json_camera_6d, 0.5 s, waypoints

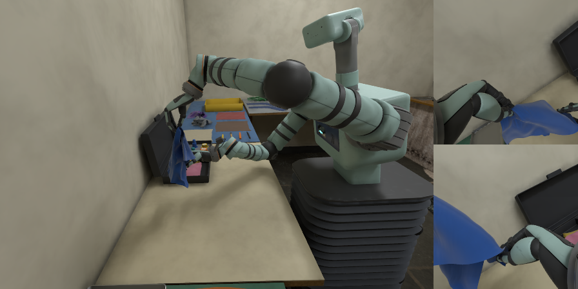R -125 83 839, -59 57 -57, -78 -23 58, 0, tips 13 34 105, 19 41 105, 4 38 105. L -124 -49 712, 3 93 38, 97 -11 21, 0, tips 11 -37 104, 18 -42 106, 3 -42 107. Base. Camera 548, -4 -93 -38
{"right": {"position": [-0.125, 0.083, 0.839], "rotation": [-0.200, -0.788, -0.583, -0.782, -0.230, 0.579], "gripper": 0.000, "thumb": [0.013, 0.034, 0.105], "index": [0.019, 0.041, 0.105], "middle": [0.004, 0.038, 0.105]}, "left": {"position": [-0.124, -0.049, 0.712], "rotation": [-0.234, -0.360, 0.903, 0.972, -0.112, 0.207], "gripper": 0.000, "thumb": [0.011, -0.037, 0.104], "index": [0.018, -0.042, 0.106], "middle": [0.003, -0.042, 0.107]}, "base": [0.000, 0.000, 0.000]}

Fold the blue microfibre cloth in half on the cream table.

{"right": {"position": [-0.132, 0.051, 0.844], "rotation": [-0.223, -0.590, -0.776, -0.897, -0.188, 0.401], "gripper": 0.000, "thumb": [0.015, 0.060, 0.094], "index": [0.015, 0.025, 0.097], "middle": [0.004, 0.032, 0.101]}, "left": {"position": [-0.130, -0.019, 0.701], "rotation": [-0.174, -0.368, 0.914, 0.985, -0.052, 0.166], "gripper": 0.000, "thumb": [0.019, -0.074, 0.078], "index": [0.015, -0.014, 0.088], "middle": [0.005, -0.023, 0.095]}, "base": [0.000, 0.000, 0.000]}
